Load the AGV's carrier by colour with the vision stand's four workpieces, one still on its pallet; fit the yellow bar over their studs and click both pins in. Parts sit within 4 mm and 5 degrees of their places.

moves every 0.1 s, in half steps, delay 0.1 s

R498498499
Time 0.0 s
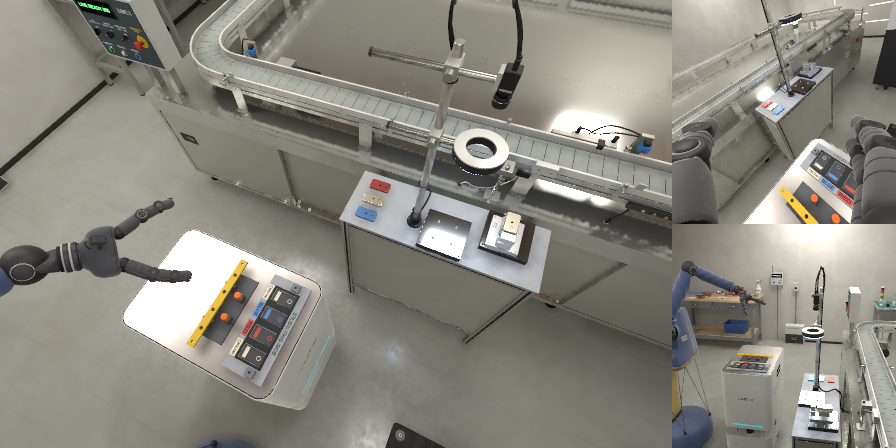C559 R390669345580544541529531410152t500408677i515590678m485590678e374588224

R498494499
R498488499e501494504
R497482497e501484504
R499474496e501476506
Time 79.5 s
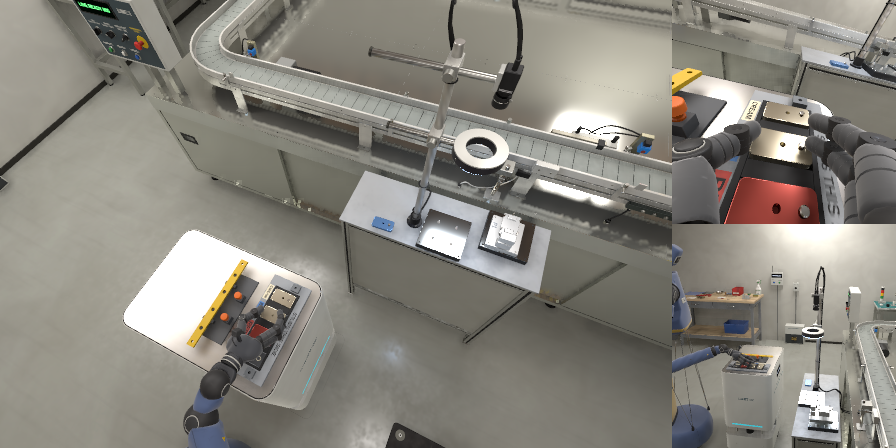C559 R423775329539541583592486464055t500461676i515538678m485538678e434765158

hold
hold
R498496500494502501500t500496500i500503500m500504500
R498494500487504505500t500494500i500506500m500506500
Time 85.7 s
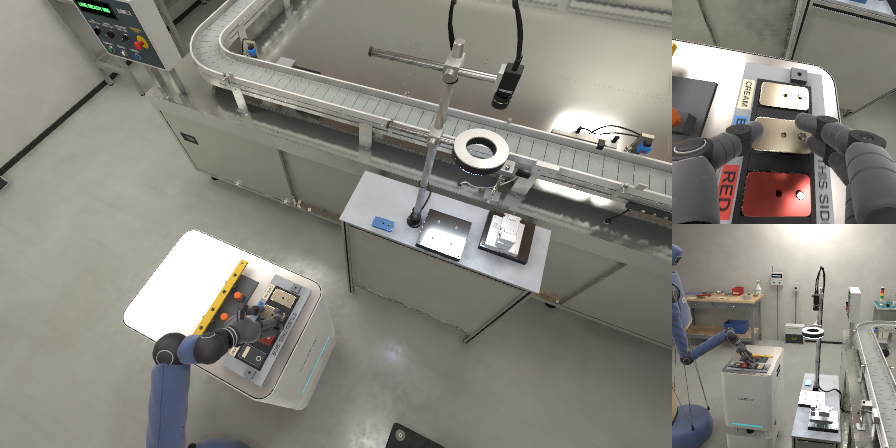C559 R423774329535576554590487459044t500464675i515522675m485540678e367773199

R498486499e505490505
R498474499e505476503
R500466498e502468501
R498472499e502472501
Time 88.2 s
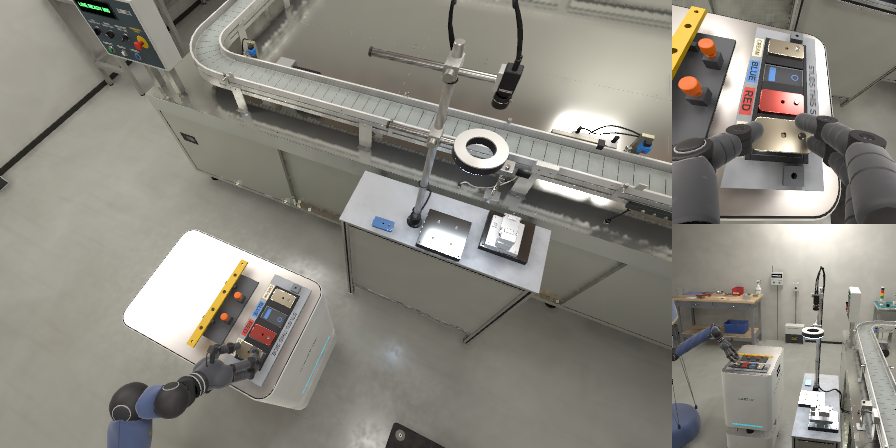C559 R409768298535577554590487459044t500464675i515522675m485540678e352767169

hold
hold
R498508499500502500500
R496520499
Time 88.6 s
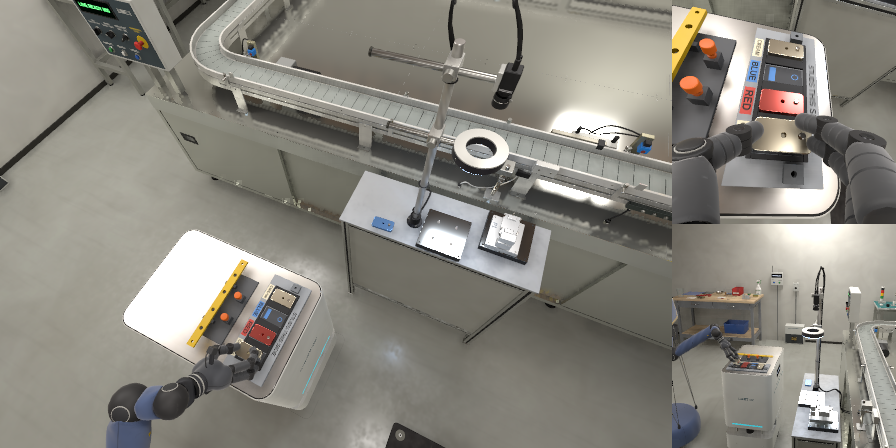C559 R409768298536577554590487459044t500464675i515522675m485540678e352767169

R496528499500502500500
R498526499
R498514499
hold
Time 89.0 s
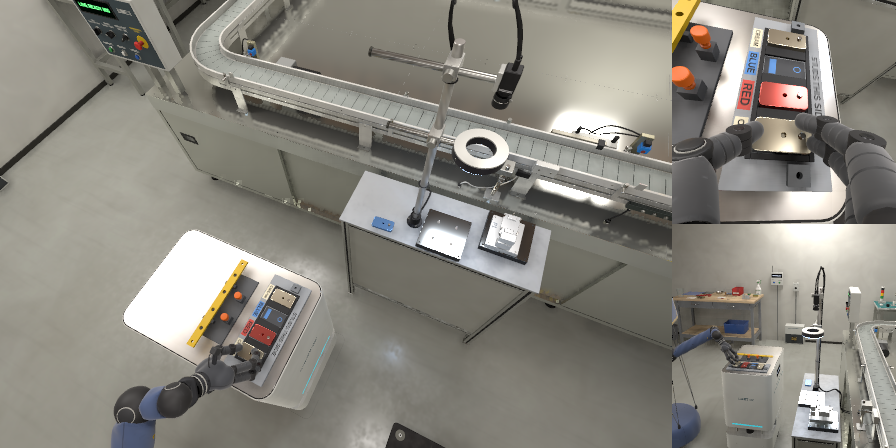C559 R409774298536577552589487457044t500464675i515522675m485540678e354768164

hold
hold
hold
hold
R498498499
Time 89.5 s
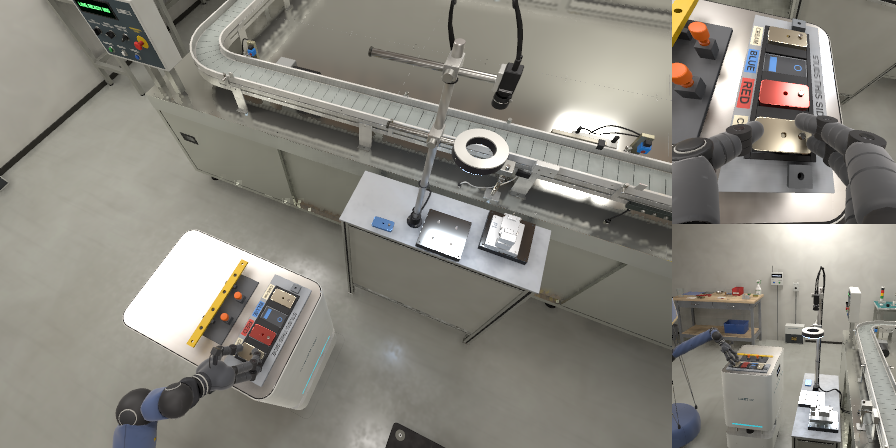C559 R408775298536577553590487457044t500464675i515522675m485540678e354768163

R497500497
R499502496
R500504498
R498496499
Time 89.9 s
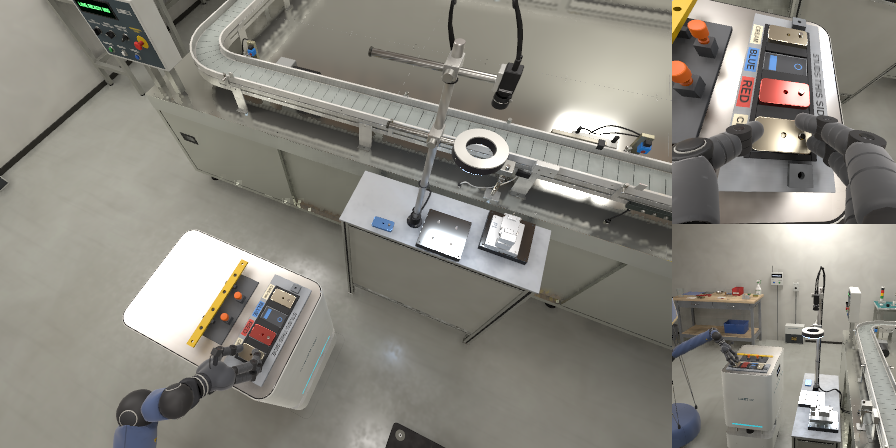C559 R408776298536577553590487457044t500464675i515522675m485540678e354769162

hold
hold
hold
hold
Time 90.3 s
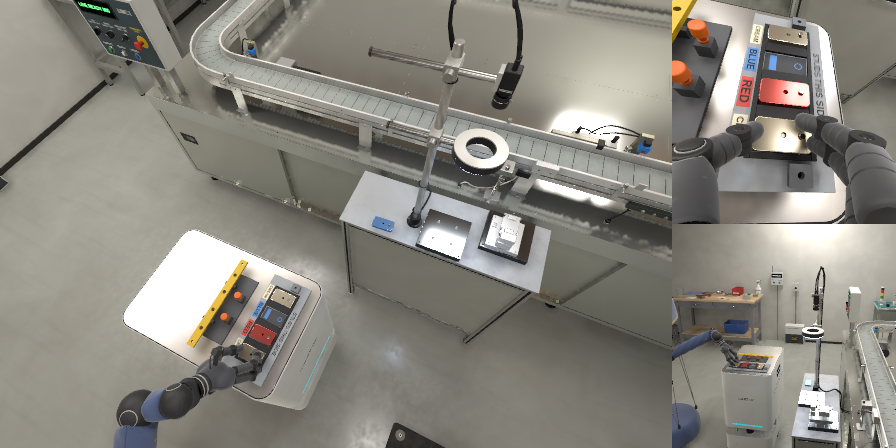C559 R408776298536577553590487457044t500464675i515522675m485540678e354769162

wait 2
R499496496502498500500
R499494496502496500500
R499494496500496500500
R498496499
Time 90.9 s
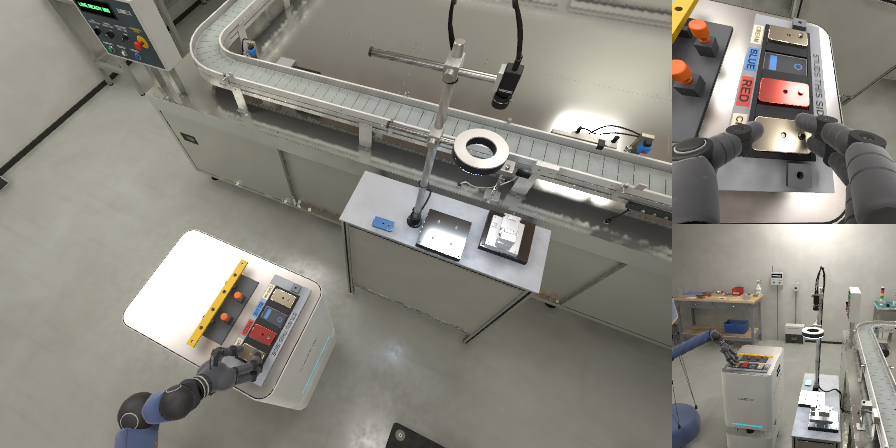C559 R409776298535576554590487459044t500464675i515522675m485540678e355769160

R498500500
R498504499
R497506497
R498496499
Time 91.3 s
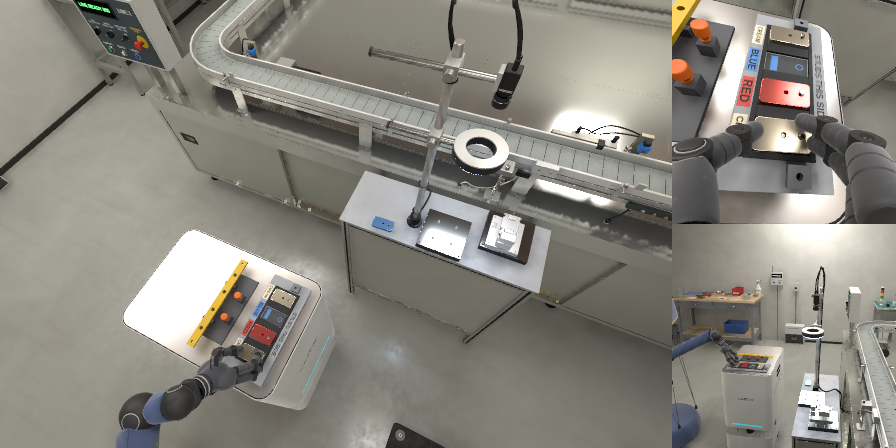C559 R409776298535577554591487460044t500464675i515522675m485540678e355769160

hold
hold
hold
hold
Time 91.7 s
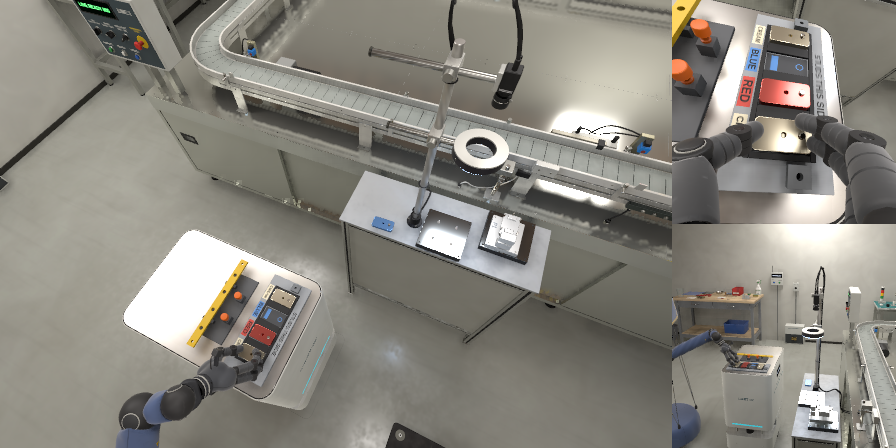C559 R409776298535577554591487460044t500464675i515522675m485540678e355769160

hold
R497496497
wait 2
R497498497
R495498497
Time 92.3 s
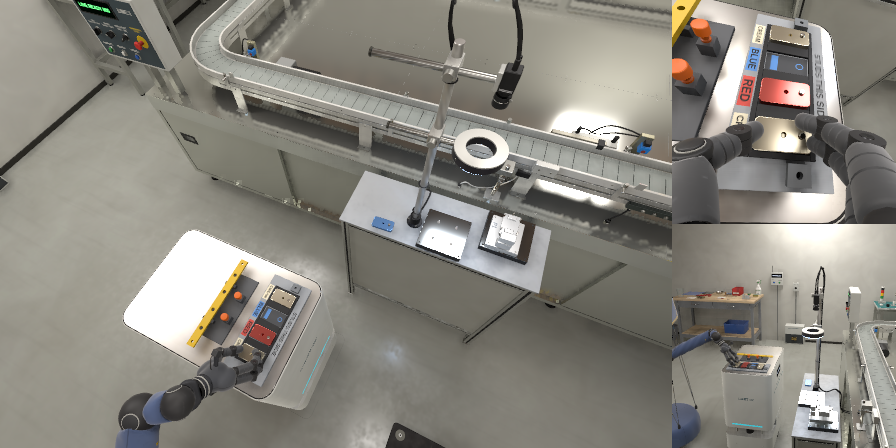C559 R409776298535577554591487460044t500464675i515522675m485540678e355769160

hold
R497498497
R497500497
R498502499
